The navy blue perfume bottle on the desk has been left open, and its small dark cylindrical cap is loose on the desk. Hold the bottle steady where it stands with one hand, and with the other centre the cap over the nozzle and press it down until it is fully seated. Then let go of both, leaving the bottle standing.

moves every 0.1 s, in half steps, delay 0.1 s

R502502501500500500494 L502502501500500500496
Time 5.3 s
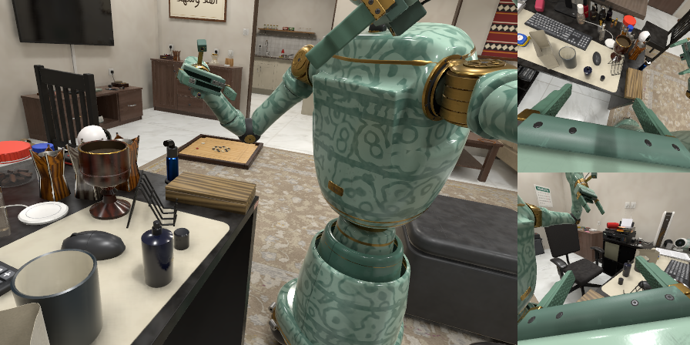C522 R476524436537508407411472463110e499569517 L518500352434573516520497598110e590512308

R502504489504504498500 L495510497501500503500
R502508472509510497488 L482524490501500506495
R503518449516516494500 L474544485502502511500
R504526433522522493494 L469562481503502517496
R506532427526526491500e484498470 L470572480505502518500
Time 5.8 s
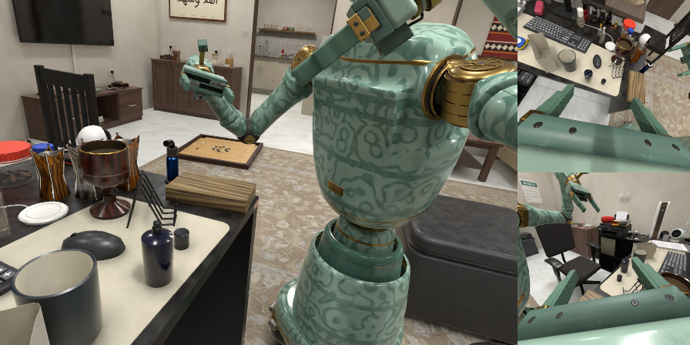C522 R477526428529515405408478468091e499569516 L514506350430569517522497598098e592517308

R509534426527528492493e483498464 L475576480505502518496
R508538428527528492500 L476578482504502519500
R508540431527528492494 L476578482502502518497
R507544432527530492500 L475578483503502517500
R506548434527530492493 L477580484505502518496e532570534
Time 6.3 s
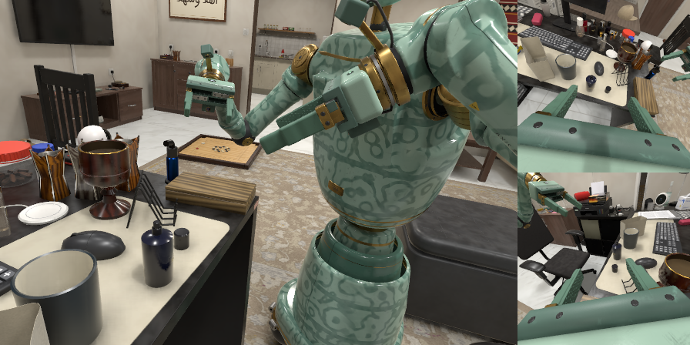C522 R478535409508536407401491488078e494568507 L506526345420556522525498597091e605535312

R508550435526528491500 L477580484505502518500
R507552437526528491494e469478445 L476578486505502518496
R503554439527528492500e460462451 L473578487503502517500
R500556442527528492495e442438461 L475578488502502518497
R499558444527528492500e425406468 L472578488504502519500
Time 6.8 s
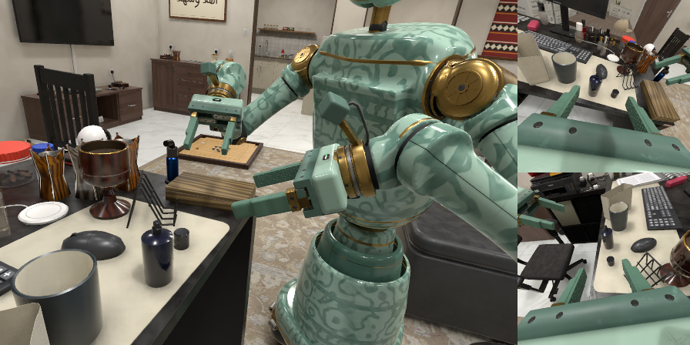C522 R480548392489557419401499512060e487564494 L500547341413542526528498596080e613554323

R494560448527528492500e424390463 L468576490505502518500
R488562453526528491500e444398447 L463574494505502518500
R486564457526528491500e467422434 L458570498503502517500
R486560464524526492500e485446432 L456560501504502515500
R489552471522522493500e495462439 L456544504503500514500
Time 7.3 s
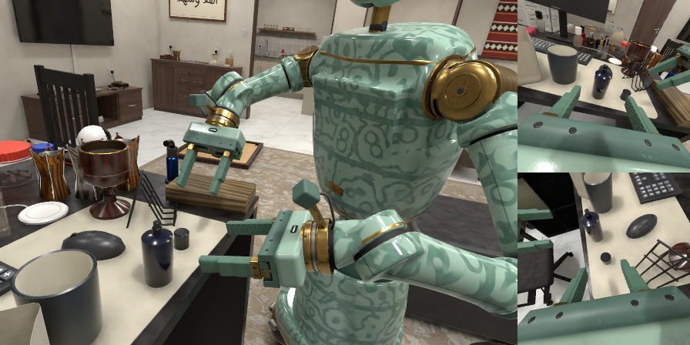C522 R478564378477576439407501537060e473542482 L490566340408526529530500595080e611567335

R492540480515516496500e500472454 L463526509502500511500
R493528488509512497500e500478471 L473514508
R496514495506506499500e498484484 L485506504501500503500
R498506499503502499500e497490493
R500502500
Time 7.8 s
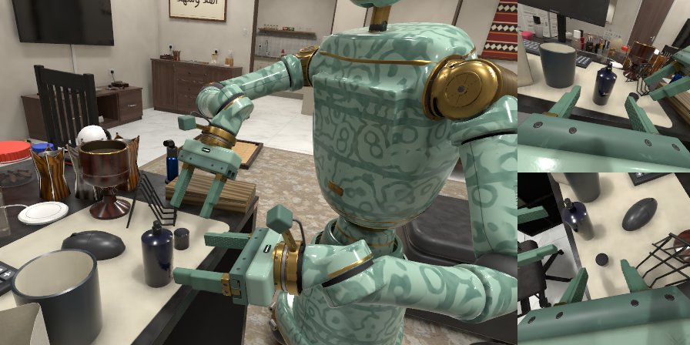C522 R476572374473582450412500547060e473536471 L482571341407519530530500595080e603573340

hold
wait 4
R502504501 L502504501
hold
hold
R500502500 L497502501
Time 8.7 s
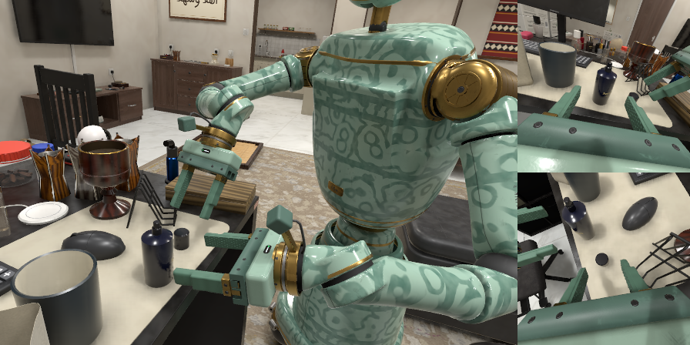C522 R476573374473582450412500547060e473536471 L482571341407520530530500595080e604573341

R497512493e499490494 L481504507
R497526486e500486490 L464508514
R495532482e500486486 L453510516
R493534481e501490484 L449510519
R492534480e501490484 L449510519
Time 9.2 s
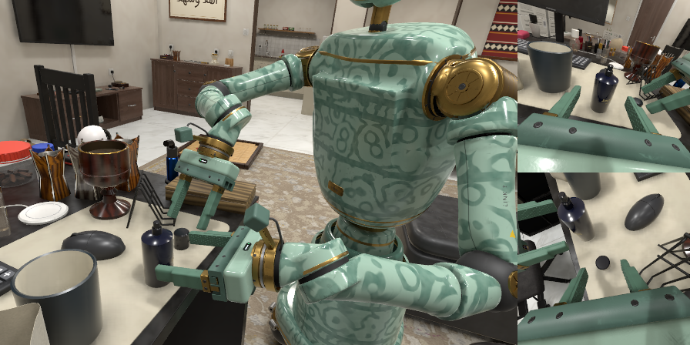C522 R475578371473583450412500547060e473534469 L474572344407519530530500595080e597574342

R493532481500500500488e502488482 L452512518500500500488
R495526487e502488487 L461510515
R494518491e501490491 L473506508
Re499494497 L488504504
R501502498
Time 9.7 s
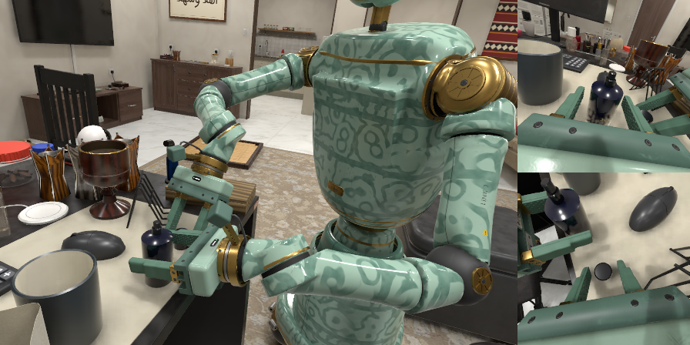C522 R473584367474583451412500547048e474533465 L464574348407519530531500595068e586574345

L500502500
R502502501500500500460 L500502500500500500460
R500502500500500500460 L500502500500500500460
R500502500500500500460 L502502501500500500460
L502502501500500500490
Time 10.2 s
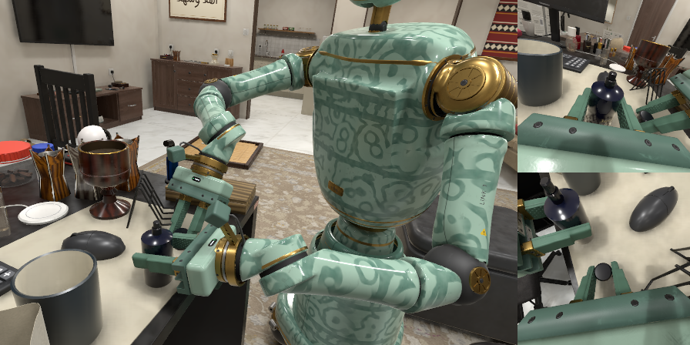C522 R473584367474583451412500547028e474533465 L463575348407520530531500595045e585574345

L502502501500500500490
L500502500500500500490
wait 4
R500476500e488464499
R500448500e484442499
R499418497500500500500e485432497
R500402493
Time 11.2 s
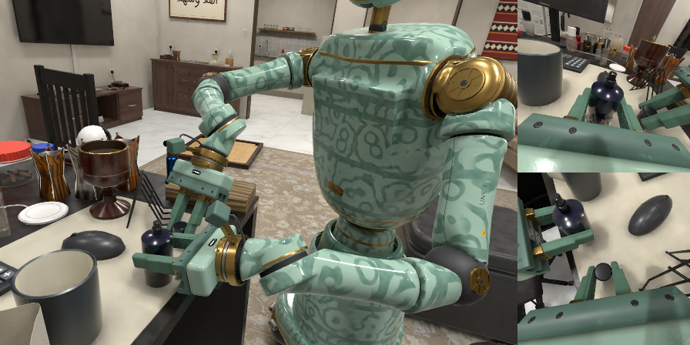C522 R473579367473583450412500547028e472527465 L463575348407520530531500595045e585574345

R496396481
R492404468500500500500
R485430451
R480462441
R483486447
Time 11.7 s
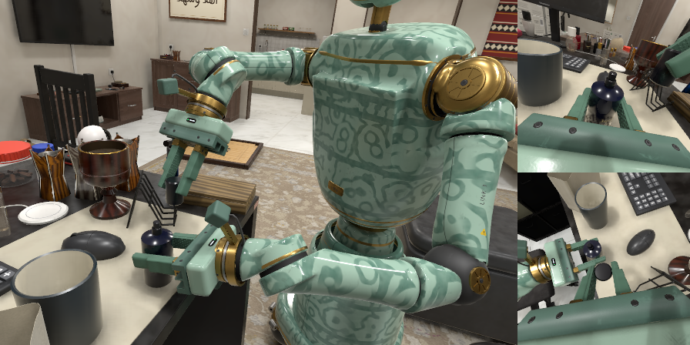C522 R471555360474583451412500547028e473512458 L463575348407520530530500595045e585574345

R489500463
R492504483
hold
R500502500
hold
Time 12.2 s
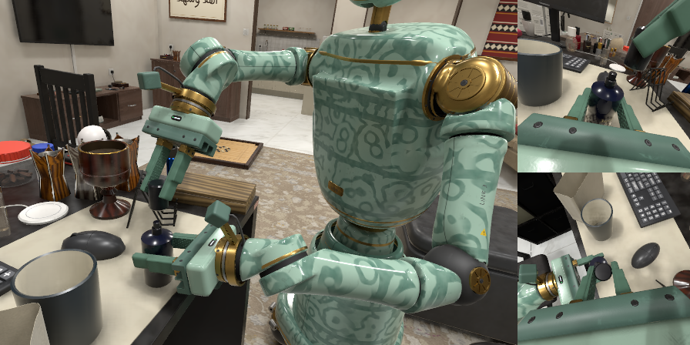C522 R468553352473583450412500547028e477512451 L463575348407520530531500595045e585574345

hold
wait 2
R505502486
R506502473
R508504467
R506506473
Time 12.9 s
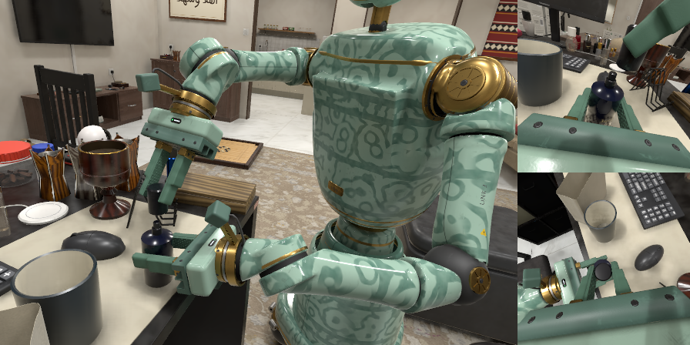C522 R469554348473583451412500547028e479512448 L463575348407519530530500595045e585574345

R504514483
R500522493
R500526500
R500526500
R500524500
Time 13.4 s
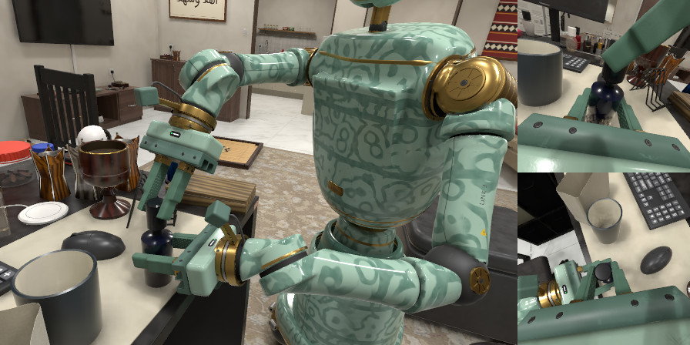C522 R469558345473583450412500547028e482514444 L463575348407519530530500595045e585574345

R502522501
R502520501
R502524501
hold
hold
hold
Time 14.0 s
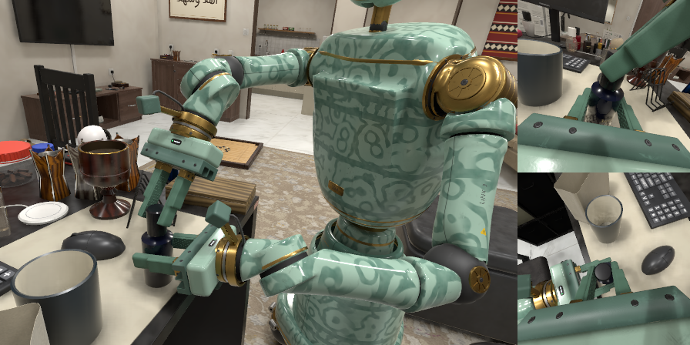C522 R469560345473582449412500547028e482516445 L463575348407519530530500595045e585574345

R500514500
R500506500504500498527 L502502501500500500530
hold
R502504501
hold
R502496504 L504500498
